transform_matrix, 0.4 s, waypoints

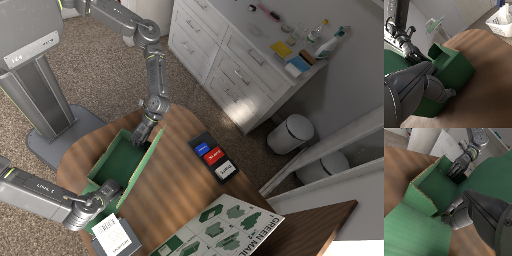R 604 -184 46, 0 3 -100, -2 100 3, 0, tips 12 32 104, 18 40 104, 2 45 105, -11 49 102, -23 53 91. L 539 35 22, 0 -12 -99, 2 99 -12, 3, tips 13 -29 104, 17 -46 105, 4 -43 105, -10 -42 103, -24 -40 91. Base. Camera 797 -266 888, -11 51 -86, 82 54 22
right matrix: -1.000 -0.024 -0.002 0.604 -0.024 0.999 0.035 -0.184 0.001 0.035 -0.999 0.046; gripper: 0.000; thumb: 0.012 0.032 0.104; index: 0.018 0.040 0.104; middle: 0.002 0.045 0.105; ring: -0.011 0.049 0.102; little: -0.023 0.053 0.091
left matrix: -1.000 0.020 0.001 0.539 0.019 0.993 -0.120 0.035 -0.003 -0.120 -0.993 0.022; gripper: 0.003; thumb: 0.013 -0.029 0.104; index: 0.017 -0.046 0.105; middle: 0.004 -0.043 0.105; ring: -0.010 -0.042 0.103; little: -0.024 -0.040 0.091
base: 0.000 0.000 0.000

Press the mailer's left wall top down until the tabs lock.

right matrix: -1.000 -0.018 -0.003 0.602 -0.018 0.999 0.034 -0.185 0.002 0.034 -0.999 0.035; thumb: 0.018 0.062 0.087; index: 0.016 0.024 0.095; middle: 0.004 0.036 0.100; ring: -0.010 0.043 0.100; little: -0.024 0.053 0.091
left matrix: -1.000 0.019 0.000 0.538 0.018 0.993 -0.121 0.035 -0.002 -0.121 -0.993 0.022; gripper: 0.000; thumb: 0.013 -0.062 0.087; index: 0.017 -0.026 0.096; middle: 0.004 -0.031 0.097; ring: -0.010 -0.038 0.100; little: -0.022 -0.039 0.090
